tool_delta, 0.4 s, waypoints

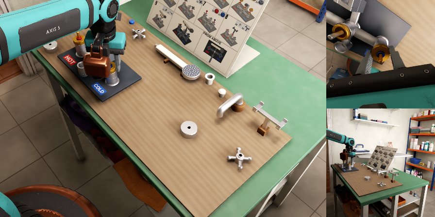R -162 705 741, 0 100 0, 100 0 -10, 41. Camera 790, 1 78 63, 100 -1 0

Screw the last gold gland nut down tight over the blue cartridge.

R500500500500500527515
